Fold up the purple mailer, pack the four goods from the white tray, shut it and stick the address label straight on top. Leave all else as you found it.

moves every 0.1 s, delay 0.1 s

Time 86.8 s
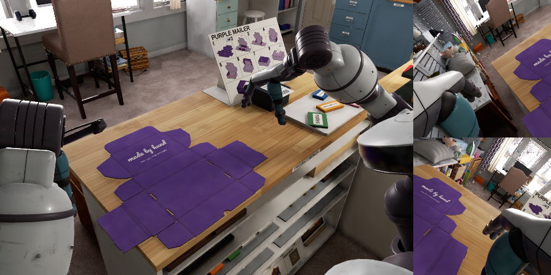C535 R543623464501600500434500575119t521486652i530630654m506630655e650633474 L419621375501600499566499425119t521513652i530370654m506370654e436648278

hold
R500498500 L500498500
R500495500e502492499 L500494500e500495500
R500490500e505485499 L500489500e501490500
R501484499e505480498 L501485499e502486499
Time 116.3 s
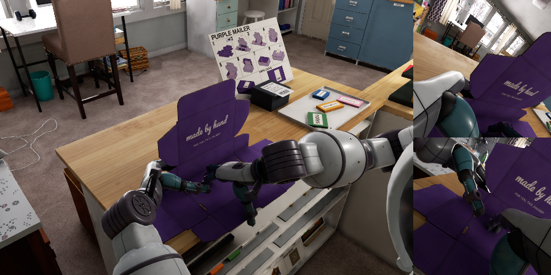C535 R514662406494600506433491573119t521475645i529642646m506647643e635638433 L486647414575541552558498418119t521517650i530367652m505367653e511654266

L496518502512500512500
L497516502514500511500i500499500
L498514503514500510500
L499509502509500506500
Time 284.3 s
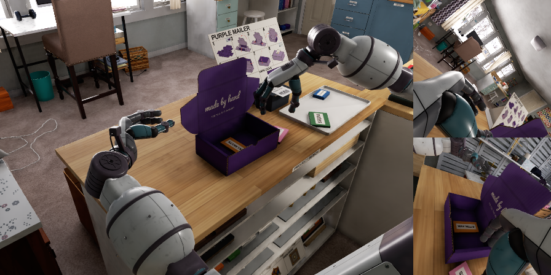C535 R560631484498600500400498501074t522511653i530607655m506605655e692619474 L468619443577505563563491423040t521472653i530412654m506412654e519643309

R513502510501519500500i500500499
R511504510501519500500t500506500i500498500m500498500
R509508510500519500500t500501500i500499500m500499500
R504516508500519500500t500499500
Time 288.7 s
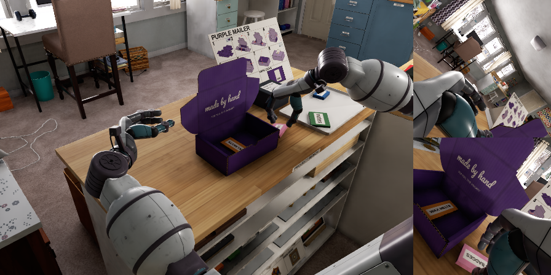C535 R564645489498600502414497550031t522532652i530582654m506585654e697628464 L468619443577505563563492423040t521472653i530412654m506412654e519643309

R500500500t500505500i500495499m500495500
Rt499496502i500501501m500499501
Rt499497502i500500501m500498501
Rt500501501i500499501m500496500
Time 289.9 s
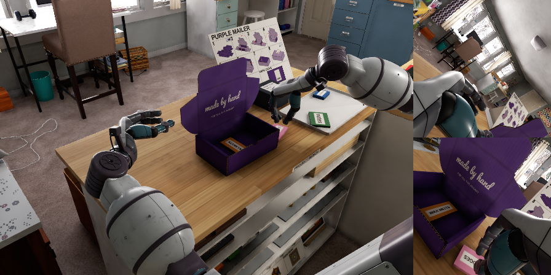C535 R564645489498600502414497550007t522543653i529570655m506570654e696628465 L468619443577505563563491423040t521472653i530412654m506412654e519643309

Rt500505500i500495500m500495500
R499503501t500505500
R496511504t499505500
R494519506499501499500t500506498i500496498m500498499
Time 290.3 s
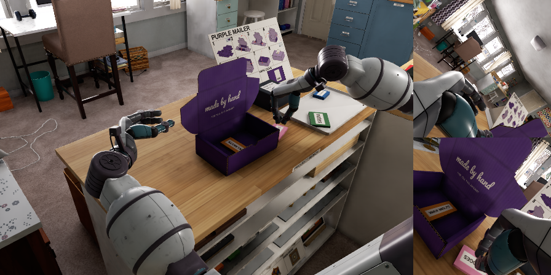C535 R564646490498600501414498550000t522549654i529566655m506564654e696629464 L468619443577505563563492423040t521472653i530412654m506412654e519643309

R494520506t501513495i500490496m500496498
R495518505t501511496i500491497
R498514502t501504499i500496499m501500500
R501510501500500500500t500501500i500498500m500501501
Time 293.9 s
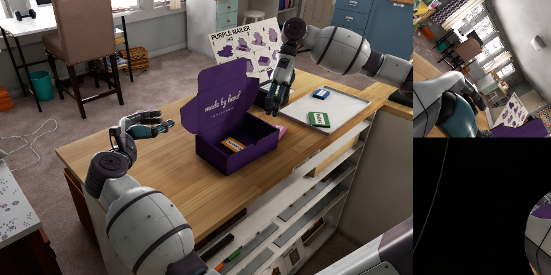C535 R564637501499600498449497414104t521496654i530620654m506620654e672608484 L468619443577505563563491423040t521472653i530412654m506412654e519643309

hold
hold
R504520491501500499500
R507539483
R505542485
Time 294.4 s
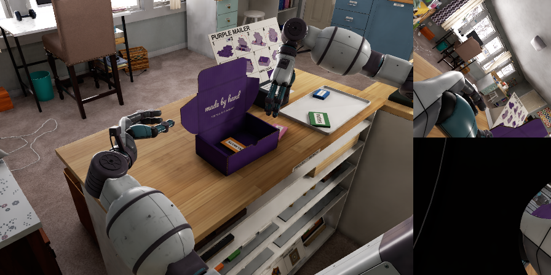C535 R565643499500600498449499414104t521496653i530620654m506620654e675611482 L467619443577505563563491423040t521472653i530412654m506412654e519643309

R500530491
R495517492501501500500
R494508490
R494504491
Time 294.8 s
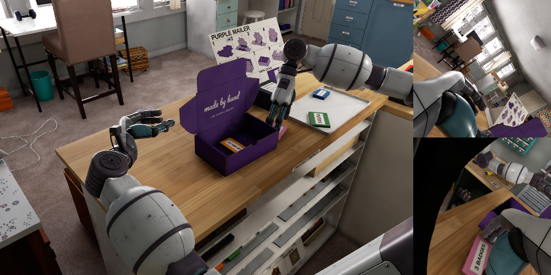C535 R565654494500600499448499414104t521496654i530620654m506620654e676615479 L468619443577505563563491423040t521472653i530412654m506412654e519643309

R497508494
R499512497
R500512500
R500507500
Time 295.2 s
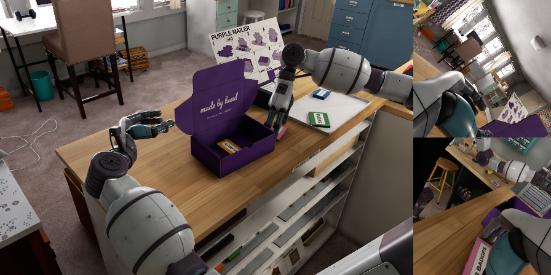C535 R564658492500600499448499414104t521496654i530620654m506620654e676617478 L468619443577505563563491423040t521472653i530412654m506412654e519643309

R500503500
hold
hold
R500502501t501500500
R500501501t501501500i500498500m500498501
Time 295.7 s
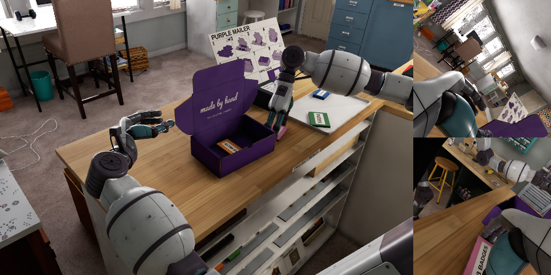C535 R564658492499600499448499414104t521496653i530620654m506620654e676617478 L468619443577505563563491423040t521472653i530412654m506412654e519643309

R500500500t500504500i500495500m500494501
Ri500495500
Rt500504500i500495500
Rt500504500i500494500m500495500
Rt500504500i500494500
Rt500499500i500500501m500495500
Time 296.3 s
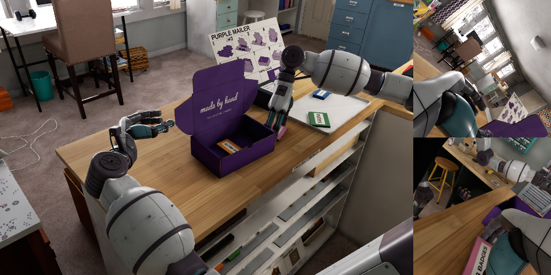C535 R563658492499600499448499414094t521500653i530613654m506616655e676617478 L468619443577505563563491423040t521472653i530412654m506412654e519643309

Ri500501500m500495500
R500501501
Rt500502500m499500500
Rt500505500i500499500
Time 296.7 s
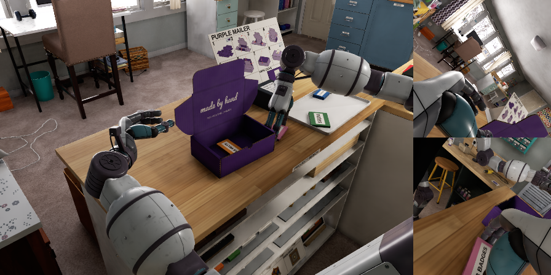C535 R564658492500600499448499414093t521499653i530613654m506613654e676617478 L468619443577505563563491423040t521472653i530412654m506412654e519643309

R500502500
R500503500t500505500i500498500m500498500
Ri500497500m500497500
hold
Rt500505501
hold
R500502501
R501497501
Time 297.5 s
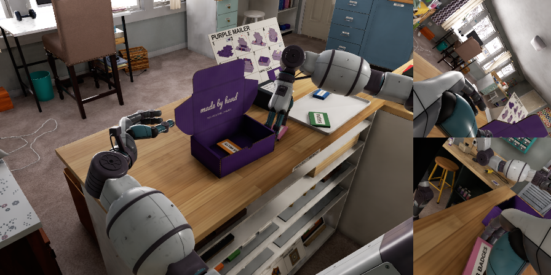C535 R564658492500600499448499414092t521500653i530612654m506613654e676617478 L468619443577505563563491423040t521472653i530412654m506412654e519643309

R502489501
R502472502500504500500
R501457502500508500500e508485509
R500450499500511500500
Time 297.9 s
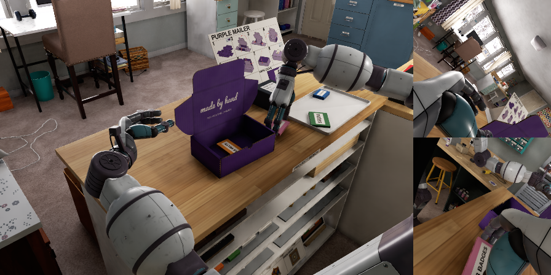C535 R564650493500600499445499417091t521501653i530613654m506612654e677615479 L468619443577505563563491423040t521472653i530412654m506412654e519643309

R496453495500511500500
R483469484499510500500
R469487472499508500500
R462499465500507500500
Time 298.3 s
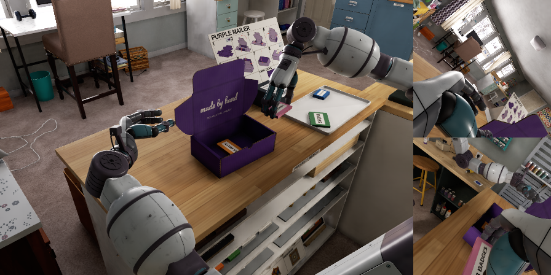C535 R560633488500600499433499426091t521501653i530613654m506612654e677610482 L468619443577505563563492423040t521472653i530412654m506412654e519643309

R462500465500507500500
R463500465500507501500
R463500465500507501500
R462500465500507501500
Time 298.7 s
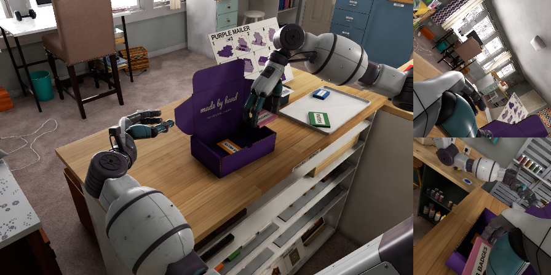C535 R542633471500600500424500435091t521501653i530613654m506612654e663616479 L468619443577505563563491423040t521472653i530412654m506412654e519643309

R463502465500506501500
R466511468500506501500
R472522474500505501500t499505500m501497500
R484535485500503501500
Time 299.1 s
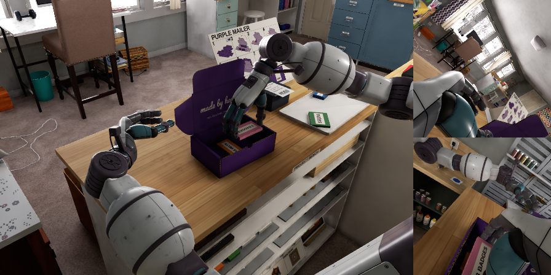C535 R528636459500600500419500441091t521501653i530613654m506612654e653619476 L468619443577505563563491423040t521472653i530412654m506412654e519643309

R495544495
R501538500
R501525500
R500511500
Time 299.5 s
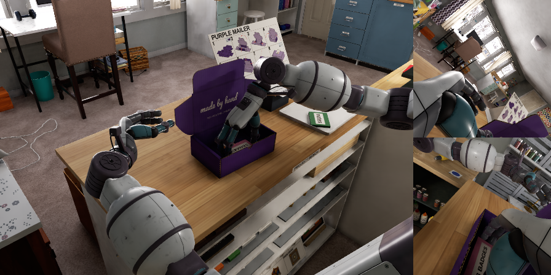C535 R526652456500600499418499442091t521501653i530612654m506612654e653625470 L468619443577505563563491423040t521472653i530412654m506412654e519643309

hold
hold
hold
hold
hold
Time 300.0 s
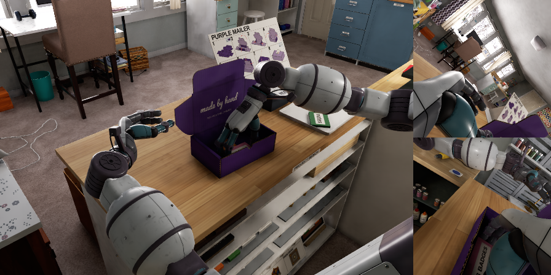C535 R526653456499600500418499442091t521501653i530612654m506612654e654626469 L468619443577505563563491423040t521472653i530412654m506412654e519643309

R500502500t500511501i500494501m500495500
R500503500i500493501
Rt500503500i500498500m500499500
Rt500499500i500501500m500501500
